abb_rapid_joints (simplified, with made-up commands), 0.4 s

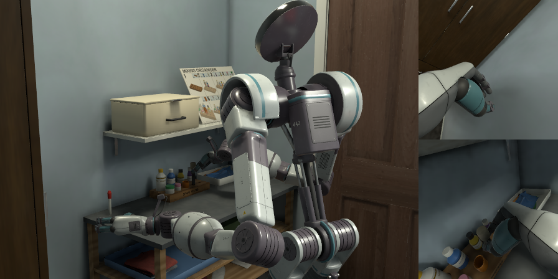R joints 47 21 -43 103 1 -63 106, 793 14 114, 44 62 -65, 79 -61 -5, 5, tips 21 38 153, 24 71 155, 9 55 79. L joints -28 15 22 126 -62 -52 172, 333 614 98, 91 38 -18, 37 -93 -9, 22, tips 21 -37 154, 30 -80 155, 6 -79 155. Torso joints 511. Base. Camera -1296 1068 718, 86 -47 -19, -48 -88 0
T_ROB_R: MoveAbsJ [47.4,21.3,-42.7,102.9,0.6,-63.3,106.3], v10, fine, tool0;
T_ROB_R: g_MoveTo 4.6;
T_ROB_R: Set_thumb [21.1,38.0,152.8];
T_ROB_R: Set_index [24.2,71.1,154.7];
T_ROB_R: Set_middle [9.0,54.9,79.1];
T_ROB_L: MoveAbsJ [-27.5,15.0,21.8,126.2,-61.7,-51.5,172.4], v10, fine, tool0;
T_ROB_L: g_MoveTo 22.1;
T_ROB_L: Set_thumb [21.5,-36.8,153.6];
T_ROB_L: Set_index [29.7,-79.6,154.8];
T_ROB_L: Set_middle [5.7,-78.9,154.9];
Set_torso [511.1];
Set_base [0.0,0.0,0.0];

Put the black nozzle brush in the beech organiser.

T_ROB_R: MoveAbsJ [47.3,21.3,-42.6,102.6,0.7,-63.2,106.2], v10, fine, tool0;
T_ROB_R: g_MoveTo 0.0;
T_ROB_R: Set_thumb [22.5,47.9,150.4];
T_ROB_R: Set_index [25.7,61.9,151.7];
T_ROB_R: Set_middle [8.9,54.9,79.0];
T_ROB_L: g_MoveTo 22.2;
T_ROB_L: Set_thumb [21.5,-36.7,153.7];
T_ROB_L: Set_index [29.7,-79.4,154.9];
T_ROB_L: Set_middle [5.7,-78.1,154.6];
Set_base [-0.1,0.0,0.0];
